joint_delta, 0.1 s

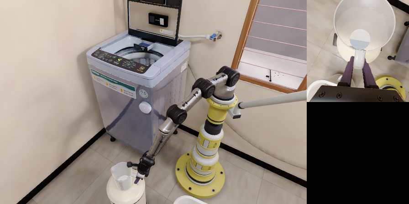R joints -25 89 18 42 -38 22 -99, 548 191 479, 29 -12 -95, -39 -92 -1, 22. Camera 552 759 1574, -14 -75 -65, -98 19 -1

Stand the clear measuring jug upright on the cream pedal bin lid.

R500505500495496500504478
